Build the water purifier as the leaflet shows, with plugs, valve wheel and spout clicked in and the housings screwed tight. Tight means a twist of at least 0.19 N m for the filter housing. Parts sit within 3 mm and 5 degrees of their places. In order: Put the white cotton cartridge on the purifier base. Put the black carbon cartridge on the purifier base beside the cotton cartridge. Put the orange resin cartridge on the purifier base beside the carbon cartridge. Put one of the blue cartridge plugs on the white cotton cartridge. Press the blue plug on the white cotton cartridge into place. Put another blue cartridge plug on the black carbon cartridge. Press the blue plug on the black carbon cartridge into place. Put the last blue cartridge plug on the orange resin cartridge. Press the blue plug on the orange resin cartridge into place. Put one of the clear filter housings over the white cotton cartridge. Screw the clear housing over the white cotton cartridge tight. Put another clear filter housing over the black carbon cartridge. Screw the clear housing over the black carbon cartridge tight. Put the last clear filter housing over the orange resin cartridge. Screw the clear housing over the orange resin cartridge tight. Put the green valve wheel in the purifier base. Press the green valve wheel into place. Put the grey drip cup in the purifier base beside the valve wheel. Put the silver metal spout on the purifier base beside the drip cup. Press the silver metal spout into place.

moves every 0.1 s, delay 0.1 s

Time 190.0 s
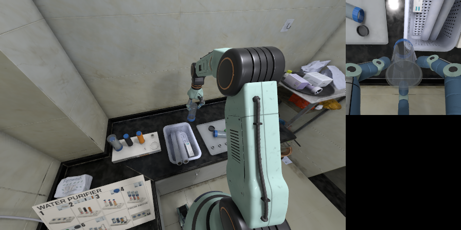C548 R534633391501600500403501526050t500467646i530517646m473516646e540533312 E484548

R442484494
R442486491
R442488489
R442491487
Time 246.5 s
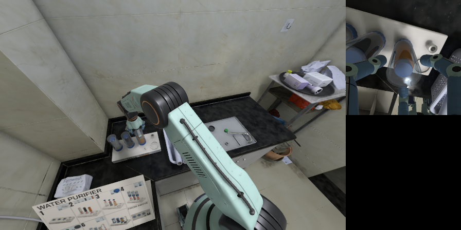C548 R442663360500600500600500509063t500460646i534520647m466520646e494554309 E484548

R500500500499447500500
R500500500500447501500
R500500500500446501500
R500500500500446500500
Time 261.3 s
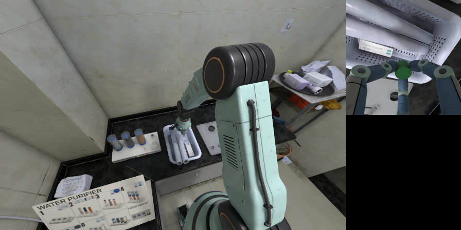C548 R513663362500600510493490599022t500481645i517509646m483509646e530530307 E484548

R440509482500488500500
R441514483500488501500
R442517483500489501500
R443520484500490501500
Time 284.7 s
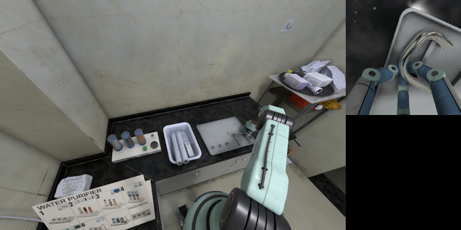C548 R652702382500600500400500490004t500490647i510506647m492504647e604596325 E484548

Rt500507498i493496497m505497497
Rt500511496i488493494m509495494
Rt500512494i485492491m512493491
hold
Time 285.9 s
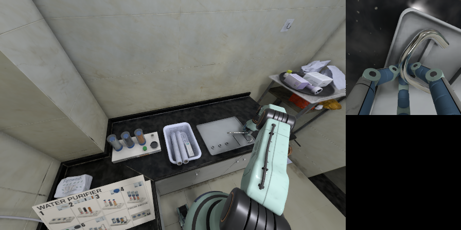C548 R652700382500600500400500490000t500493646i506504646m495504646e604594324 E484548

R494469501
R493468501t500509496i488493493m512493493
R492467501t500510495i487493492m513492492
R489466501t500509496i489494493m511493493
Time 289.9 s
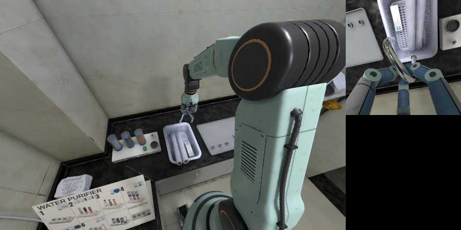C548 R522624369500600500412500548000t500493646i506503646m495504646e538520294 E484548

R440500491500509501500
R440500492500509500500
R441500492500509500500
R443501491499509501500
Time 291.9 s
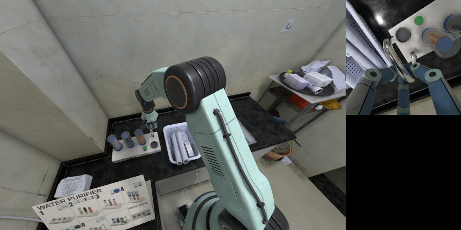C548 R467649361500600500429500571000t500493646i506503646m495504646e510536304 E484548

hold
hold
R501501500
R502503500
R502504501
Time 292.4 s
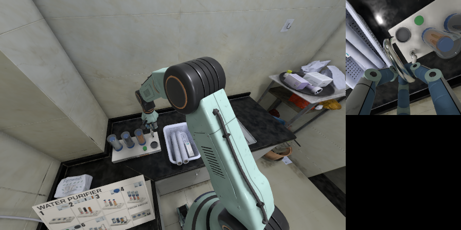C548 R467649361500600500429500571000t500493646i506503646m495504646e510536305 E484548

R502504501
R501504501
R501504500
hold
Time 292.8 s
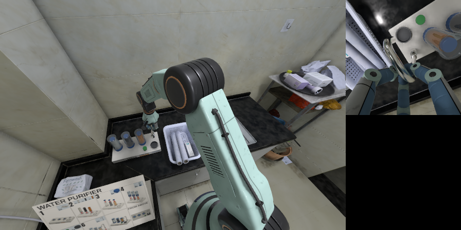C548 R468651361500600500429500571000t500493646i506503646m495504646e510537305 E484548

hold
hold
R500501500
R500502500
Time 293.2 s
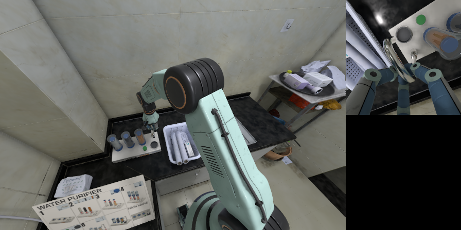C548 R468652361500600500429500571000t500493646i506503646m495504646e510537306 E484548

R501502499
R501502499
hold
R500502500
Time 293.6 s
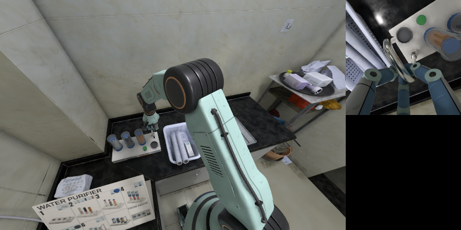C548 R468653361500600500429500571000t500493646i506503646m495504646e510538306 E484548

R499504500
R499505501
R496505504
R494504508
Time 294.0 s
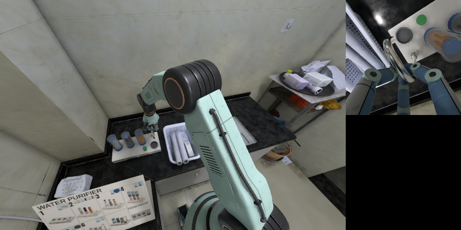C548 R468654361500600500429500571000t500493646i506503646m495504646e510538306 E484548

R492503510
R492502510
R493505508
R495506506
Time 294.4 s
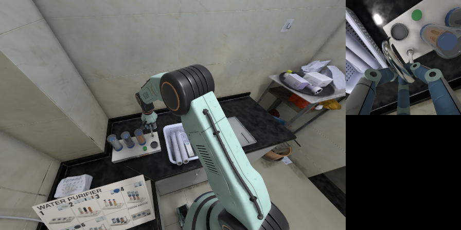C548 R465656366500600500429500571000t500493646i506503646m495504646e507542309 E484548

R498505503t500507496i491495494m509494494
R499501501t500505497i493496496m507495496
Rt500507497i492495495m508495495
Rt500508496i490495494m510494494
R500500500500501500500t500512493i486492490m515491490
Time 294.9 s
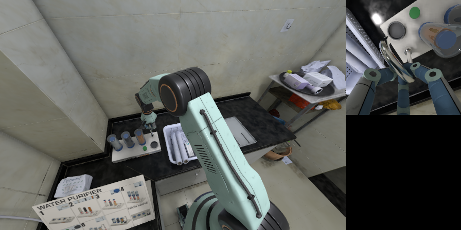C548 R464657367500600500429500571000t500493647i506503646m494504646e506544310 E484548

R500500500500503500500t500521486i475486480m525485479
R500500499500505500500t500529478i466481467m534480466
Rt500526481i469482471m531481470
Rt500527479i468481468m532480467
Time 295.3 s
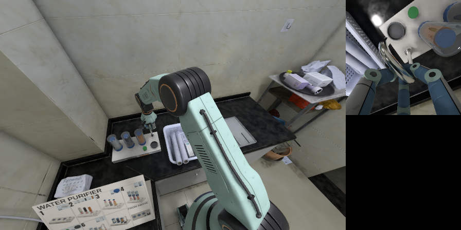C548 R464657366500600500433500574000t500494645i505503645m496503645e506544310 E484548

R499500500t500517487i477487479m523486479
Rt500497497i498499495m501498495
Rt500482501i515508501m484508501
Rt500482502i516510502m482510502
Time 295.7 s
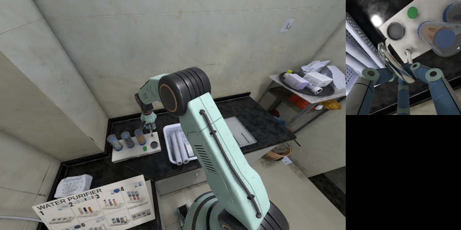C548 R463657366500600500433500574000t500491644i506503644m495503644e506544310 E484548

Rm485509503
Ri508505502
hold
hold
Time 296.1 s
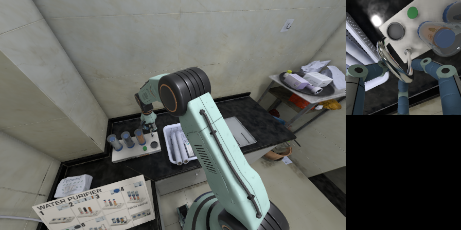C548 R463657366500600500433500574034t500475647i521512647m478512647e506544310 E484548

hold
R500499500
R500492500
R500485500
R500480500
R500478499
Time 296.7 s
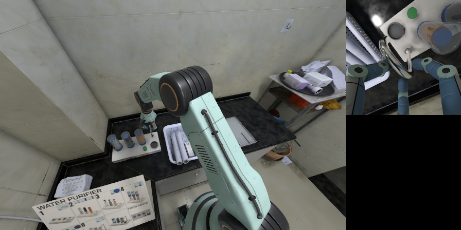C548 R463654366500600500433500574034t500475647i522513647m478512647e507543309 E484548

R500480496
R500485493t500505500i495497500m505497500
R500492489
R501498488t500505500i495497500
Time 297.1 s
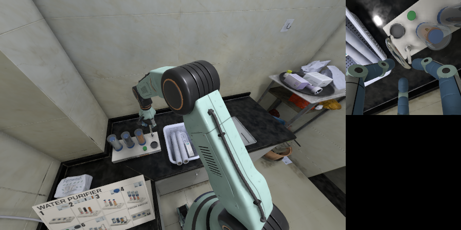C548 R463646365500600500433500574033t500476647i521512647m479512647e509538306 E484548

R501500492t500505500i495497500m505497500
Rt500505500i495497500m505497500
Rt500505500i495497500m505497500
Rt500505500i495497500m505497500
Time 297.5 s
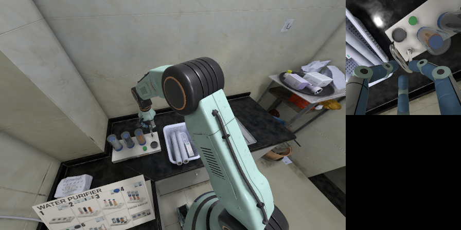C548 R464645361500600500433500574019t500483647i515509647m485509647e509536304 E484548

Rt500505500i495497500m505497500
Rt500505500i495497500m505497500
Rt500505500i494497500m505497500
Rt500505500i494497500m505497500
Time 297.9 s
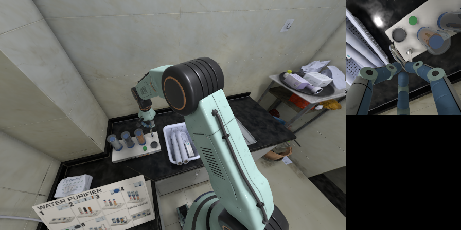C548 R464645361500600500433500574006t500489647i510505647m490505647e509536304 E484548

Rt500505500i495497499m505497499
Rt500504498i494496496m506497496
R500501500t500508496i489494494m511494494
R502504501t500505497i493496496m507496496
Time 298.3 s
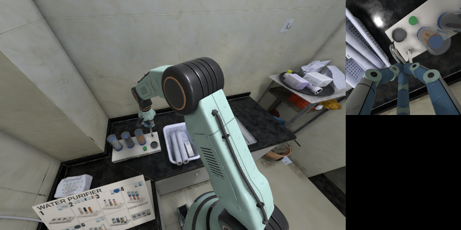C548 R464645361500600500433500574000t500492647i506504648m493504647e509536304 E484548

R503507503t500505498
R502509503
R500509502
R500509501m507497497
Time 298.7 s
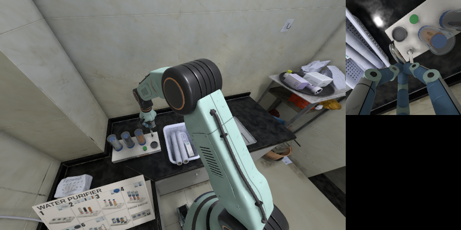C548 R464648362500600500433500574000t500492647i506503647m493503647e509538305 E484548

R500513502t500516491i480489486m520490487
R500516502t500526483i468481472m532482473
R500519502t500531477i462478462m538479463
Rm537480463
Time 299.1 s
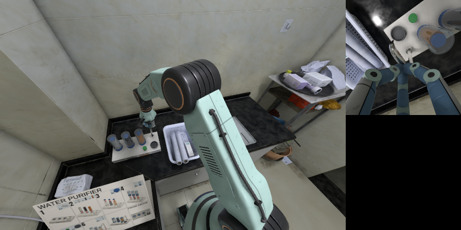C548 R464648364499600501433499574000t500493647i506503647m494502647e508538307 E484548

R500519501
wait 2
R501511501
R501501501
R501484499
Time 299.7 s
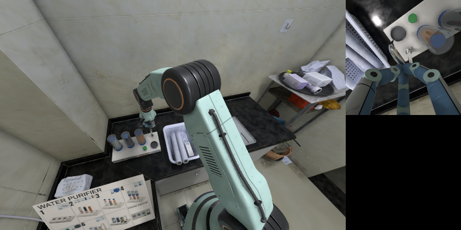C548 R464648364499600501433499574000t500494646i506503647m496503646e509538306 E484548

R502466496t500529479i464479464m534480465
R504455486t500517487i475486477m524486478
R506455477t500493497i501501494m498501495
R507460474t500477500i521512499m479512500
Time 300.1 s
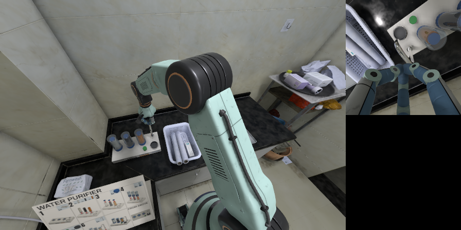C548 R465638361499600500433500574000t500494646i505503647m495503646e512532300 E484548

R507466476t500475501i523514501m477514501
R505474481
R503483488t500491501
R501493494
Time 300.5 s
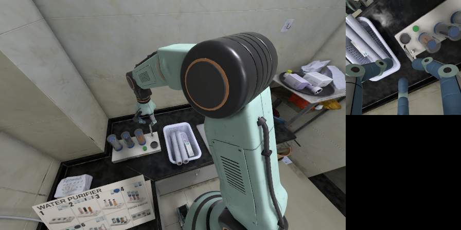C548 R468621350499600501433499574042t500470646i525514646m476514646e519522290 E484548

R500498499
hold
hold
hold
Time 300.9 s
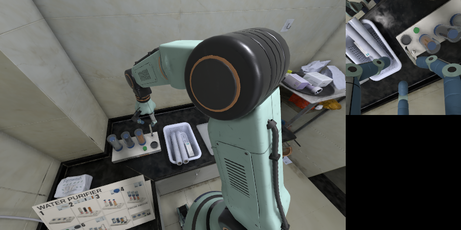C548 R468618349500600500433500574049t500467647i528516646m472516646e520521288 E484548

hold
hold
hold
hold
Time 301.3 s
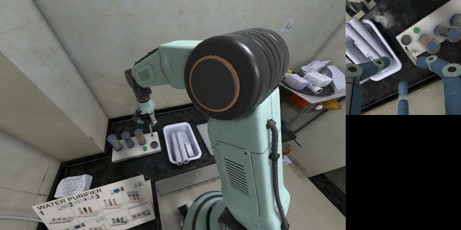C548 R468619349500600500433500574050t500467647i528516646m472516646e520521288 E484548

hold
hold
hold
hold
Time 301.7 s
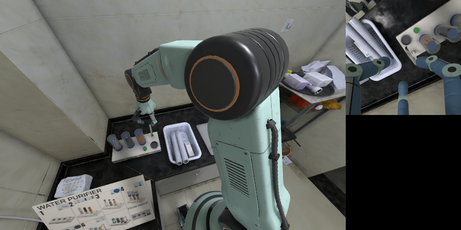C548 R468619349500600500433500574050t500467647i528516646m472516646e520521288 E484548

done
